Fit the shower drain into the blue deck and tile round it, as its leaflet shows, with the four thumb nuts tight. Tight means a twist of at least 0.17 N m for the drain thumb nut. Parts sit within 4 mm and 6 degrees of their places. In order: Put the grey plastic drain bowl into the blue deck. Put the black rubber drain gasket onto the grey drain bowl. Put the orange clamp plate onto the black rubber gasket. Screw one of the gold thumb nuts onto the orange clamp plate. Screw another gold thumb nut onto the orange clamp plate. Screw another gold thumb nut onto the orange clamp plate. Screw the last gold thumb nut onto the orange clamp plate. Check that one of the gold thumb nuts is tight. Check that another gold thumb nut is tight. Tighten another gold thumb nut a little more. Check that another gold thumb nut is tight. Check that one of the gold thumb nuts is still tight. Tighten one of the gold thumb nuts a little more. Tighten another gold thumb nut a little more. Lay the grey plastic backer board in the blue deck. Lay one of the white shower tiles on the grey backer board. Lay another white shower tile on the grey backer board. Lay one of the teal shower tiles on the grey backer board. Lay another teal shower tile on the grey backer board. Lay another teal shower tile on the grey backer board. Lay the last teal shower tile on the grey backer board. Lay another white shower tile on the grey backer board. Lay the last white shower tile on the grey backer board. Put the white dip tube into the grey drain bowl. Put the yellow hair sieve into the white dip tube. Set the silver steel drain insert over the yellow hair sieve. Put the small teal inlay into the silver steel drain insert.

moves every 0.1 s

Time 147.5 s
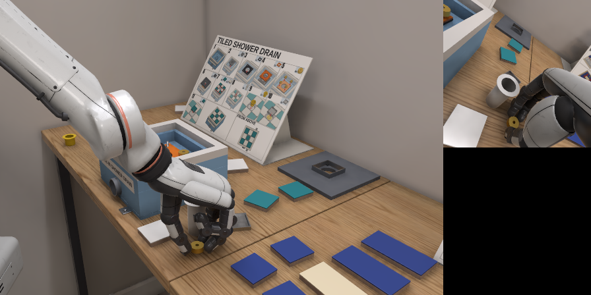C524 R490618407500600500590500544018t521544676i534582678m509584678r486557594l470555585e384485382

Rt500504499i500500499m500497499r500500499
Rt501509498i499499499m500495498r500500497l500500497
Rt501513497i499498498m499494497r500500496l501500496
Ri499496499m499495498r500500496
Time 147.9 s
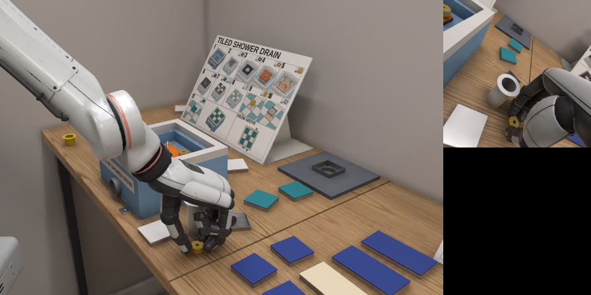C524 R490618407500600500590500544015t522546676i533582677m509583677r486557591l470556581e384485382

Rt501507499i500497499m500496499r500500496l501501496
Rm500496499r500500496
Rt500506499r500500496l501501497
Rt500508498m500495498r500501496l500501497
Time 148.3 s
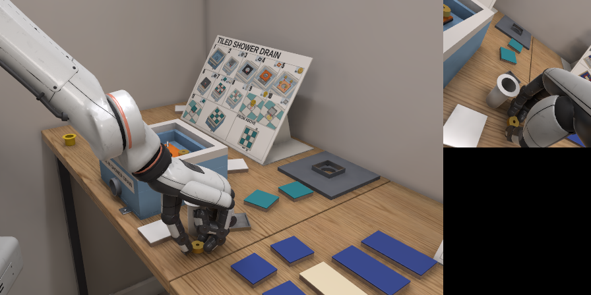C524 R490618407500600500590500544015t522546676i534582678m509583678r486557586l470557578e384485382

Rt500509498i499496499r499501496l500501497
Rt500510497m500494497r499501496l500501497
Rt500509498m499495498r499501496l500501497
R500498500t500510497
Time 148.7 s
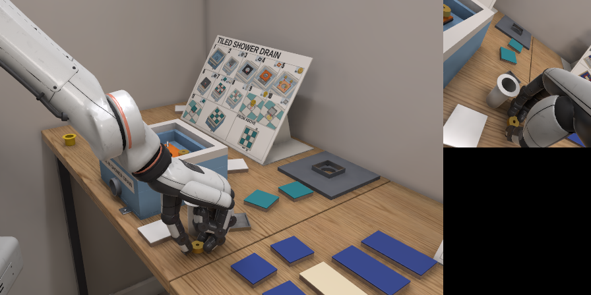C524 R490618407500600500590500544015t522547676i534582678m509583678r486558581l469558574e384485382

R500490501500498500500t500509498r500502498l500501498
R500478501500496500500t500507498m500495498l500501499
R499463502500488500500i499497499r500502499
R498454504500480500500t500508498i499496499r499502499
